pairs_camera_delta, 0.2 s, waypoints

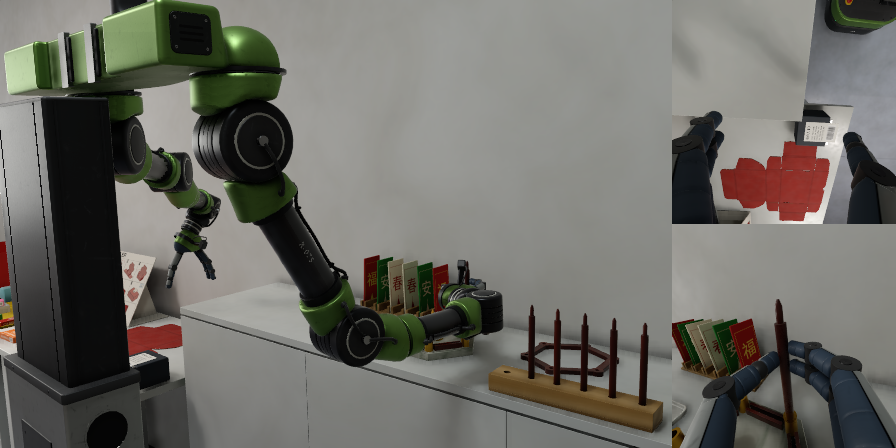R 314 150 1521, 35 -12 93, 94 2 -35, 6, tips 0 -12 145, 12 11 146, -12 11 147. L -448 169 1952, 3 99 14, -71 12 -70, 126, tips 0 75 145, 12 -74 147, -12 -74 147. Base. Camera 509, -3 -99 -14

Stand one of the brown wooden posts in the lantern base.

R: position x=+0 y=+10 z=+1 rotation rx=-0.1 ry=+0.0 rz=+0.1 grip=-6 thumb thumb_x=+0 thumb_y=+15 thumb_z=-7 index index_x=+0 index_y=-13 index_z=-6 middle middle_x=+0 middle_y=-15 middle_z=-7 | L: position x=+0 y=+0 z=+0
